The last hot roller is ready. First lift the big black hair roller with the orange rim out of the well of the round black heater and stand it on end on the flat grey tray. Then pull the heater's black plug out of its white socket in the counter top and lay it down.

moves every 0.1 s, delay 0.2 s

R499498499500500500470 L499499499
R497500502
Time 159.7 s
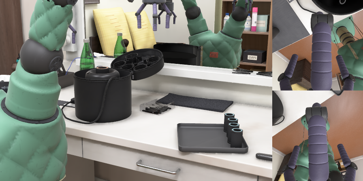C514 R518533594500600500588500452102e476458518 L421556667500600500588500452102e362465609

R494503507
R487508518
R479514529
R472519540 L499498500
R468523546
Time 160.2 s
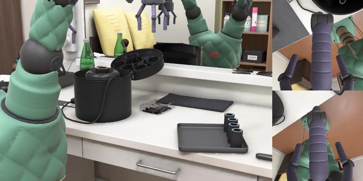C514 R516535597500600500588500452074e476459521 L421556667500600500588500452102e362465609

R466524549
R465525550
R464525550
R465525550
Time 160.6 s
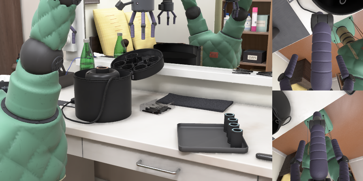C514 R504544614500600499588500452072e477462533 L421556667500600500588500452102e362465609

R465525550
R465525550
R465525550
R465525550
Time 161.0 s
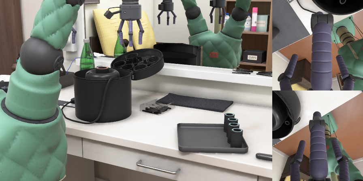C514 R492552631500600499588500452072e476467548 L421556667500600500588500452102e362465608

R465525549
R466525550
R466526550
R466526550
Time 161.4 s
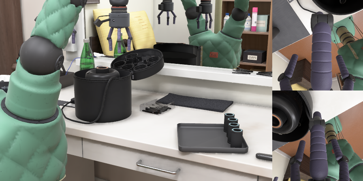C514 R482560645500600499588500452072e472474564 L420556667500600500588500452102e362465608

R467525548
R468523546
R473519539
R480514529
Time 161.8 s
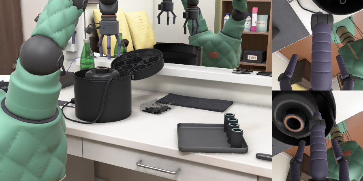C514 R471569662500600499588500452072e466484580 L420556667500600500588500452102e362465608

R488508517
R495502508
hold
hold
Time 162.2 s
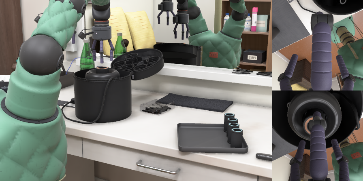C514 R464574671500600499588500452072e462491586 L420556667500600500588500452102e362465608

hold
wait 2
R500498497
R501497497
hold
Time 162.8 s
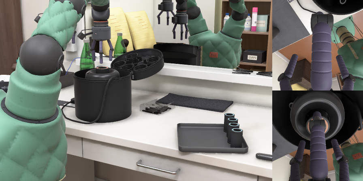C514 R464574672500600500588500452072e462491587 L420556667500600500588500452102e362465608

hold
R500498498
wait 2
R500505499
R500513499
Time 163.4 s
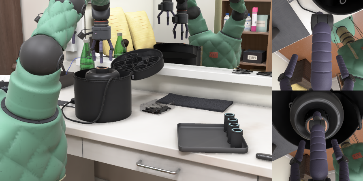C514 R464573672500600500588500452072e462490586 L420556667500600500588500452102e362465608

R500522499
R500527500
R500526499
R500522499
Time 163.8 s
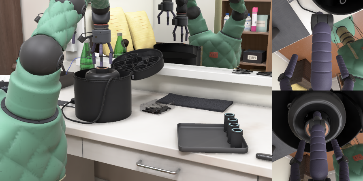C514 R464579672500600500588500452072e463493588 L420556667500600500588500452102e362465608

R500513498
hold
R501500499
R501499499500500500460
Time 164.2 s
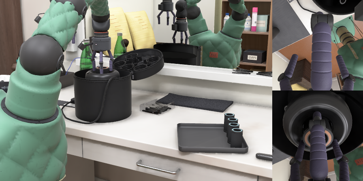C514 R464585672500600500588500452072e463495589 L420556667500600500588500452102e362465608

R501499499500500500460
R500499499500500500460
hold
R500498498501500500460
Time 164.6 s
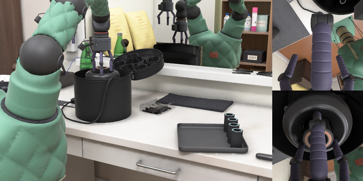C514 R464586672500600500588500452067e463495589 L420556667500600500588500452102e362465608

R500498498501500500490
R500497498500500500490
R500491499500500500490
R500482499
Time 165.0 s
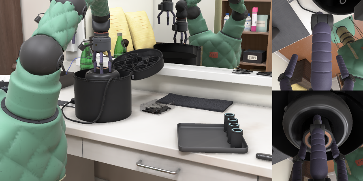C514 R464586672500600500588500452059e463495589 L420556667500600500588500452102e362465608

R500466499
R502451498
R508442492
R517443485
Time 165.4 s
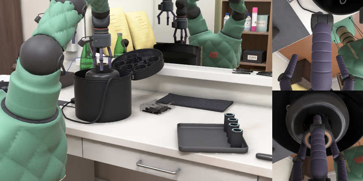C514 R464577672500600500588500452059e463492587 L420556667500600500588500452102e362465608

R530459473
R542477464
R550491458
R553498455
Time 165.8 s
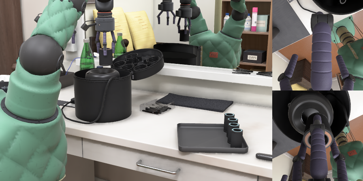C514 R472563665500600500588500452059e466483579 L420556667500600500588500452102e362465608

R554501454
R553503454 L500499500500500500466
R553507455 L501501505500499500500
R553510455 L502504514500497500500
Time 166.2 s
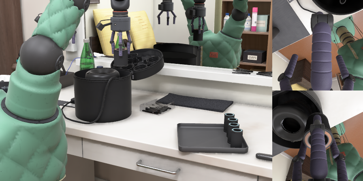C514 R490563651500600500588501452059e476478567 L420556667500600500588500452102e362465608

R552513456 L505510529500494500500
R551516456 L507515544500490500500
R550519457 L508520556501486500500
R550522458 L509522561501484500500
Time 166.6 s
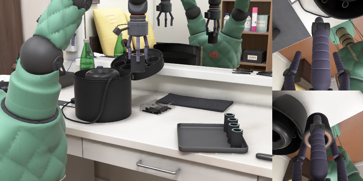C514 R508567637500600500588501452059e484477558 L422559675500600499590500457068e366469614

R549524458 L509526562501482500500
R549525459 L509529560501481500500
R548526458 L507539554501481500500
R548527459 L506548545501481500500
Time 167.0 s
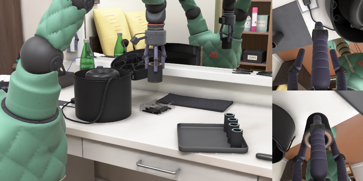C514 R525576624499600500588501452059e491478551 L425567695500600499597500475068e374483628

R548526459 L504558531501482500500
R547526459 L502564518502484500500
R548526459 L501567508502488499500
R547527459 L499569502501492499500
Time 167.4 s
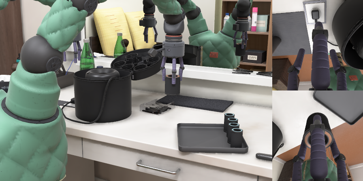C514 R541585611499600500588501452059e498482546 L426585708499600499600501496068e381499637

R546526460 L499567500
R543524463 L499563499
R534519470 L499550499501499500500
R525512478 L499535499
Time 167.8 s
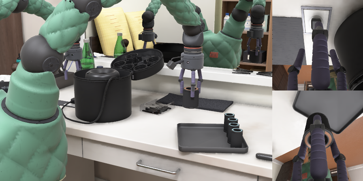C514 R559595597499600500588501452059e506489542 L427610709500600499600500503068e382511642

R513506487 L498519499
L498508499
hold
hold
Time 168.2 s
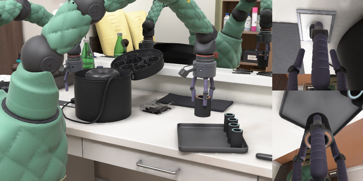C514 R564598593500600500588500452059e509492541 L426617709500600500600500503068e383516643

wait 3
R498497500
R497497501 L498497499
hold
hold
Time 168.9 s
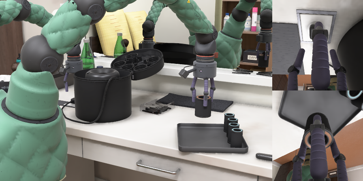C514 R563598593500600500588500452059e509492541 L426617709500600500600500503068e383516643

R498498500
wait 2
R499504500
R499512499 L499499499
R499528499 L498503500
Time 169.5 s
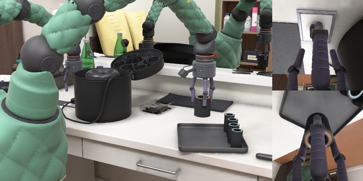C514 R563599594500600500588500452059e509492541 L426617709500600500600500503068e383516643

R499540499 L498508501
R499547500 L498517502500501500500
R499547500 L498523502
R499537499 L498526501
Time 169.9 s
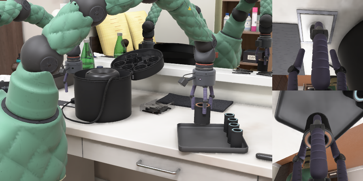C514 R563610594499600500588500452059e512498543 L426619709500600500600500503068e383518643

R499526499 L498525500500500499500
R499513499 L498521499
L498516500
L499510500
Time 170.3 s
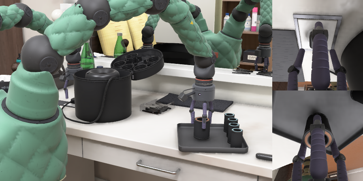C514 R563621594500600500588500452059e514505545 L426628709500600500600500502068e384524645

hold
hold
R499500500500500500540 L499498499500500500460
R499500500500500500540 L499498499500500500460
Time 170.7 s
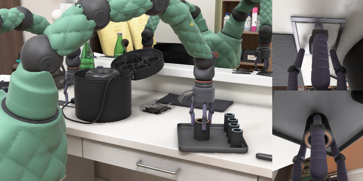C514 R563621594500600500588500452059e514505545 L426631710500600500600500502068e384526645

R499500500500500500540 L499498499500500500460
R499500500500500500540
R499498499500500500533 L499498499500500500460
L499498499500500500460
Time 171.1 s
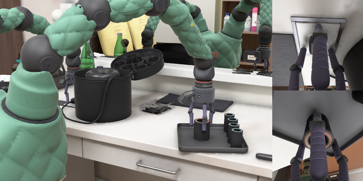C514 R563622594500600500588500452095e514505545 L426631710500600500600500502040e384526645

L500498499500500500490
L500498499500500500490
L500498499500500500490
hold
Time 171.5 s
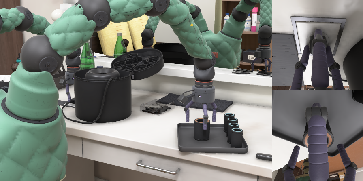C514 R563621594500600500588500452102e514505545 L426631710500600500600500502039e384526645

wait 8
R500492499 L500494499
R500485499 L500488499
R500470499 L500481499
R498457498 L499473498
R496445494 L497464495501499499500
R493440489 L494460489502498498500
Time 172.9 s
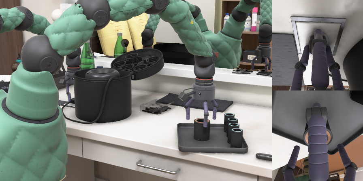C514 R564616594500600499588500452102e513501544 L426630710499600500600501502039e384524645

R490442484 L487475477504496498500
R488449482500500500500 L481490467505494497500
R489460483 L477498460506492497500
R491472486 L476501458506492496500
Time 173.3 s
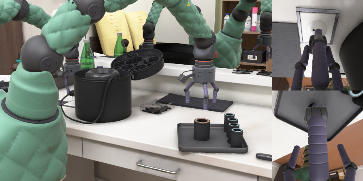C514 R561596589500600500588500452102e507488537 L423620704501600504600498506039e379511641

R494484491 L480501464505494497500
R497492496 L485501474503496498500
L491500485
hold
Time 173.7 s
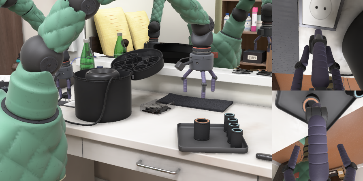C514 R559589586500600500588500452102e504483534 L417620693504599511599494513039e372500636

hold
hold
hold
L499502499
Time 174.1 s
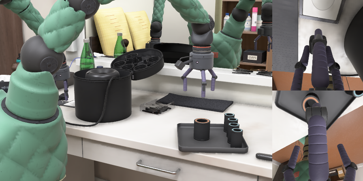C514 R559589586500600500588500452102e504483534 L415621690505599511599494514039e371499635

L499506499
L499513499
L499517500
L499517500
L499512500
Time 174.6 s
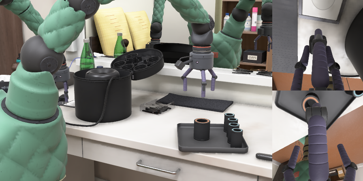C514 R559589586500600500588500452102e504483534 L415624690504599511599494514039e371502637

L499507499
L499502499501500500540
L499500499500500500540
L499499499500500500540
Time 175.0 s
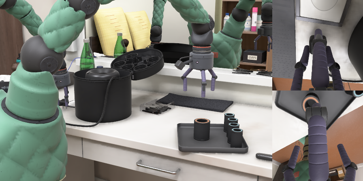C514 R559589586500600500588500452102e504483534 L416628690505599511599494514039e372504637

L499499499500500500540
L499498500500500500540
L499498500500500500540
hold
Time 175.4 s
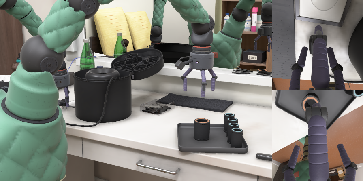C514 R559589586500600500588500452102e504483534 L416628690504599511599494514071e372504637

hold
hold
hold
L499498499
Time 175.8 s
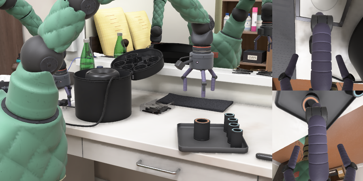C514 R559589586500600500588500452102e504483534 L416628690504599511599494514101e372504638

L498493499
L498486498
L497473497
L495461495
L491451491
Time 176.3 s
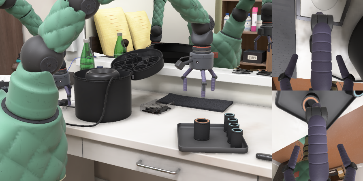C514 R559589586500600500588500452102e504483534 L415626690504599511599494514101e371502636

L486446488
L482448485
L481452485
L484463487
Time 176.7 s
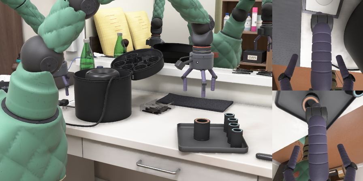C514 R559589586500600500588500452102e504483534 L412610687504599512599494514101e366489630

L488474491
L493486495
hold
L498497499
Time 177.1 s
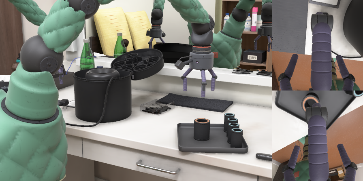C514 R559589586500600500588500452102e504483534 L408599683504599511599494514101e361482624

L499498499
hold
hold
hold
